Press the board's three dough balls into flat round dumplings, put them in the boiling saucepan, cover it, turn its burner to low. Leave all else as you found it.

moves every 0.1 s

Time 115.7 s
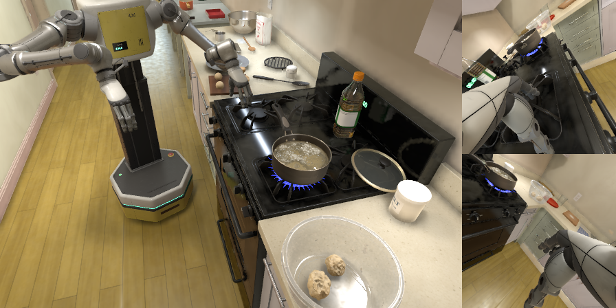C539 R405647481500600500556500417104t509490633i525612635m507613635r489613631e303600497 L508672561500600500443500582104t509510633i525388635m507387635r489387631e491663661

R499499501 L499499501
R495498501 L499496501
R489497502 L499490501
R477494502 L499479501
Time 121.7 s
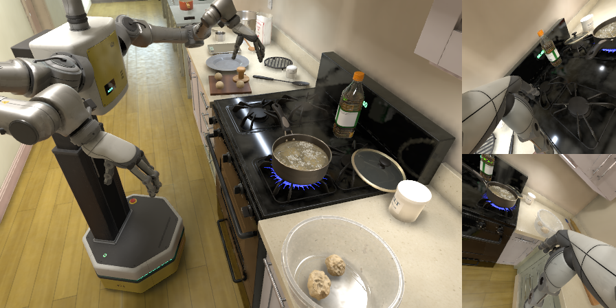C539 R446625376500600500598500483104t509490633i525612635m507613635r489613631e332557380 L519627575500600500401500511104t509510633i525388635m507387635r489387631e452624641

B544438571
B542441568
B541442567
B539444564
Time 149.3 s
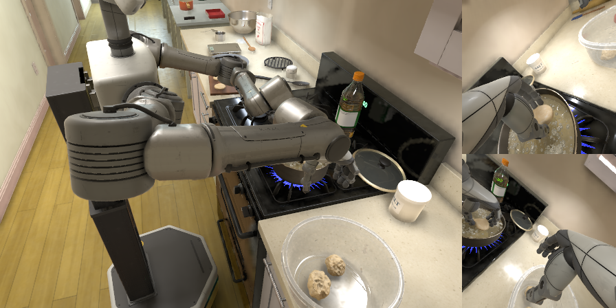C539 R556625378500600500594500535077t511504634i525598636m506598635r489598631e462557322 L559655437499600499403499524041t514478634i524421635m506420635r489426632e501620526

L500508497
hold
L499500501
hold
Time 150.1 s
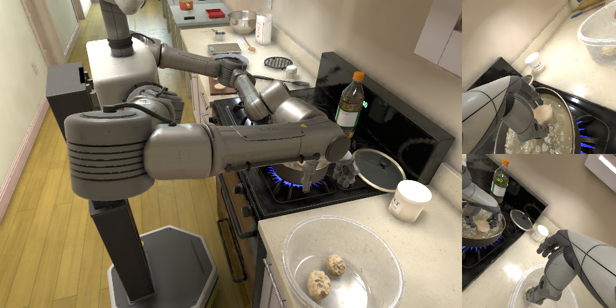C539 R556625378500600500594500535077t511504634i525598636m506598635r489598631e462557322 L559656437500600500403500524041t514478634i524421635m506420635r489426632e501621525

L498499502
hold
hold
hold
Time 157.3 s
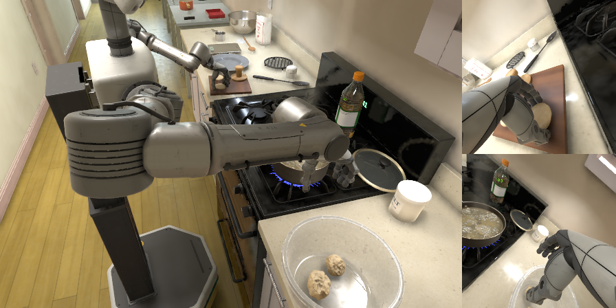C539 R556625378500600500594500535077t511504634i525598636m506598635r489598631e462557322 L487681615500600500420501439056t513486634i525414635m506414635r489412632e380609609

L499499500t500495500i500501500m501500500r500506500
Lt500496500i500501500m500501500r500505500
Lt500495500m500503500
hold
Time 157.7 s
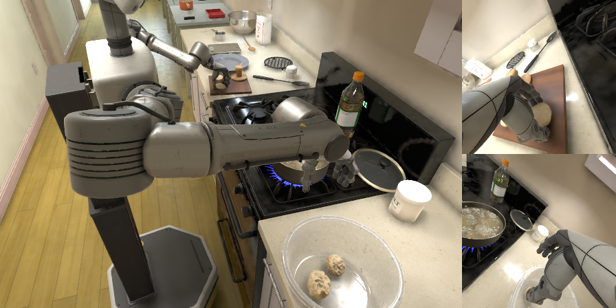C539 R556625378500600500594500535077t511504634i525598636m506598635r489598631e462557322 L487680615500600500420501439053t513483634i525414635m507414635r489418632e380609609

Lt500496500i500502500m500502500r500502500
Li500502500m500502500
Li500502500
Lt500495499i500503500m500503500r500502500
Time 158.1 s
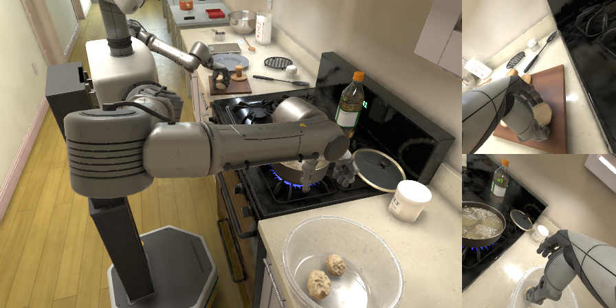C539 R556625378500600500594500535077t511504634i525598636m506598635r489598631e462557322 L487680615500600500420501439050t513482634i525416636m507415635r489419632e380609609

Lt500494499i500503500m500503500
Lt500495499i500503499r500502500
Lt500495500i500503500m500503500r500502500
Lt500496500i500503500m500503500r500502500
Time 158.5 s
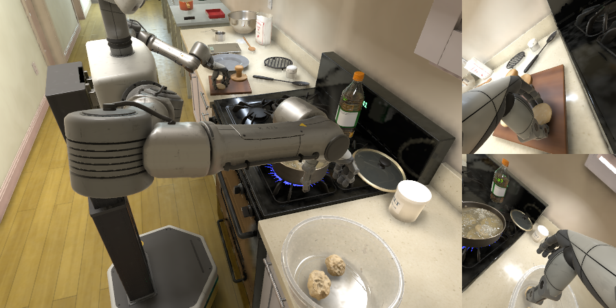C539 R556625378500600500594500535077t511504634i525598636m506598635r489598631e462557322 L487680615500600500420501439044t514479634i525419635m507417635r489421632e380609609

Lt500496500
Li500503500m500503500r500503499
L499496499
L500490499t500498500r500503500
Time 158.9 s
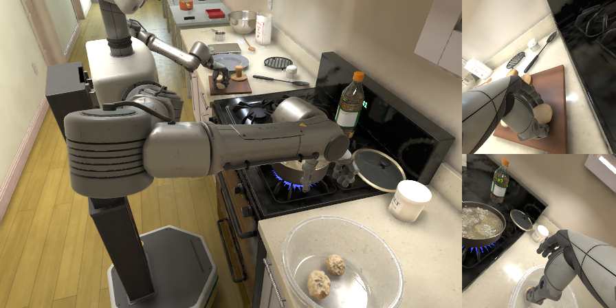C539 R556625378500600500594500535077t511504634i525598636m506598635r489598631e462557322 L487680615500600500420501439042t514478634i525420636m507419636r489423631e380609609

L502481494498500499500m500503500
L505474486494501497500r500502500
L511471474489502493500
L518473460484503489500r500502500
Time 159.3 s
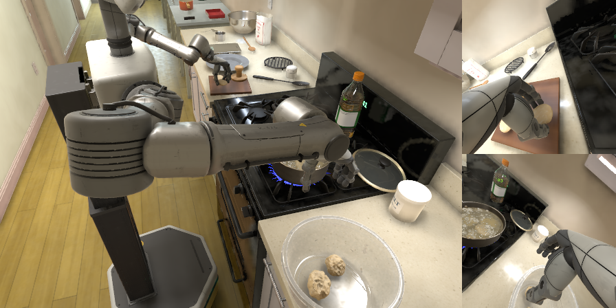C539 R556625378500600500594500535077t511504634i525598636m506598635r489598631e462557322 L491670607507599490419500441042t514479634i525421636m507420636r489425631e380603610

L523475451480504486500
L525476446478505485500
L525475444479506486500
L526475443483507489500e517521502
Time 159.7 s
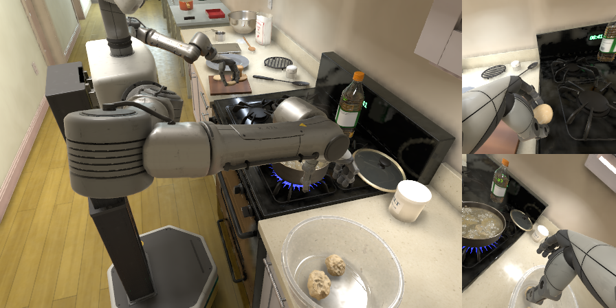C539 R556625378500600500594500535077t511504634i525598636m506598635r489598631e462557322 L503660584524589462415500447041t514478634i525421636m507421636r489426632e381607610

L528475443489509493500e529522504
L529474441495512497500
L530474440498514499500
L530473440499514499500
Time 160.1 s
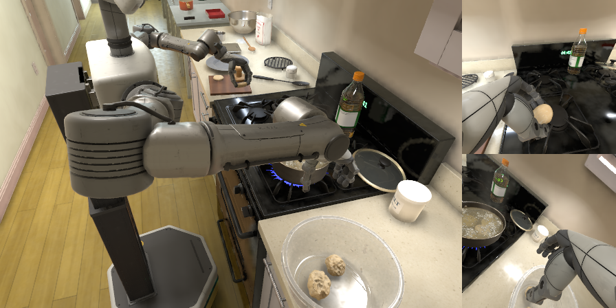C539 R556625378500600500594500535077t511504634i525598636m506598635r489598631e462557322 L515649559519585452407500462041t514478634i525421636m507421636r489426632e397615611

L529474441500514499500
L528473441500514500500
L528474442500514500500
L529475441500514500500
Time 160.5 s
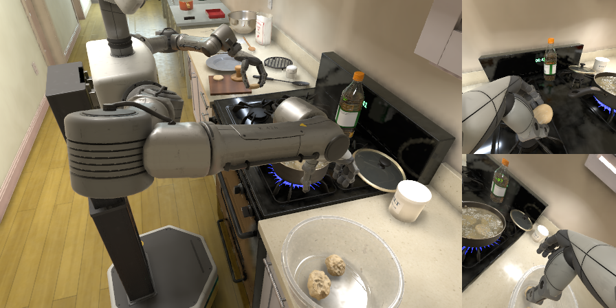C539 R556625378500600500594500535077t511504634i525598636m506598635r489598631e462557322 L527639535509586449402499481041t514478634i525421636m507421636r489426632e424620609

L529478440500514499500
L529483439499513499500
L530489438499513499500e564499470
L530494438499513500500
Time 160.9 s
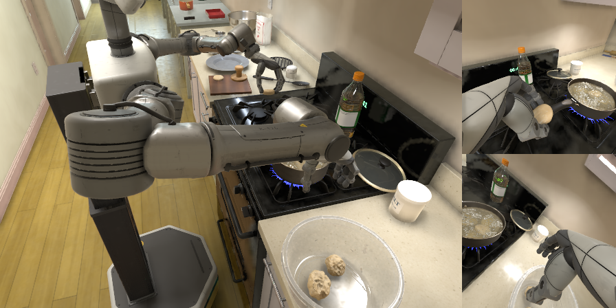C539 R556625378500600500594500535077t511504634i525598636m506598635r489598631e462557322 L540633509499585448400499501041t514478634i525421636m507421636r489426632e452620599

L530498438500513499500
L530502438501512499500
L530506438505510498500
L529510437512506497500
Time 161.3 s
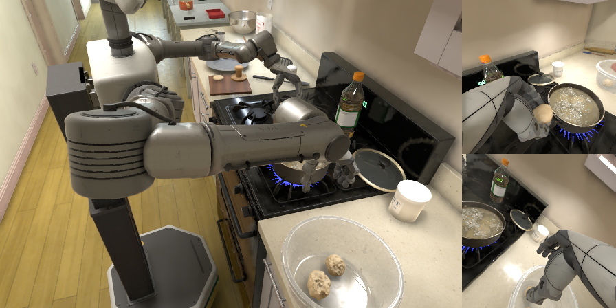C539 R556625378500600500594500535077t511504634i525598636m506598635r489598631e462557322 L552635484491588453402499517041t514478634i525421636m507421636r489426632e475618582

L528513436517504495500r500501499
L528514436520503494500
L526517442519502494500e539480433
L522521450518501494500
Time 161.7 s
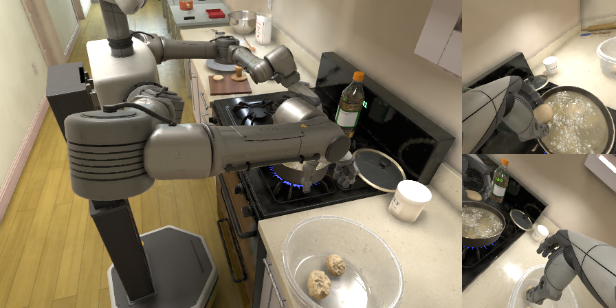C539 R556625377500600500594500535077t511504634i525598636m506598635r489598631e461557322 L564642459495598479402499522040t514478634i525421636m507421636r489426631e495611555

L517526462516501495500
L512529473514501496500
L508527483511501496500
L504522490507501497500
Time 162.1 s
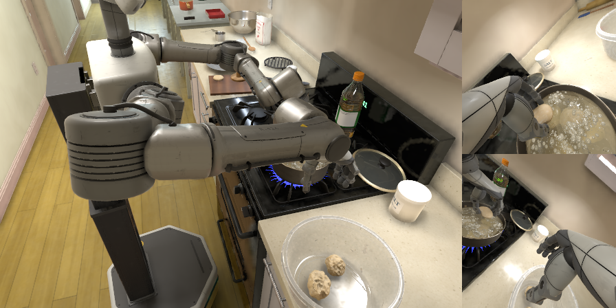C539 R556625378500600500594500535077t511504634i525598636m506598635r489598631e462557322 L569654449499600498403499524040t514478634i525421636m507421636r489426631e502609536

L502513496504500498500
L500505500
L499500501500500499500
hold
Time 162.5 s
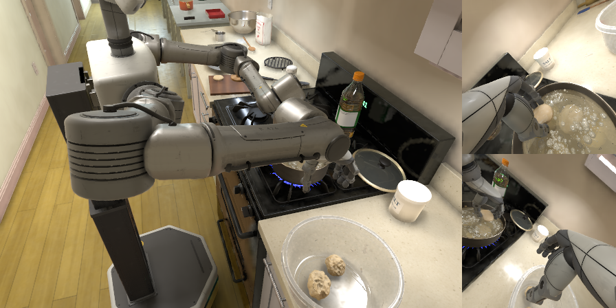C539 R556625378500600500594500535077t511504634i525598636m506598635r489598631e462557322 L570656448500600500403500524040t514478634i525421636m507421636r489426631e502610534

hold
hold
L498499501
L498499502
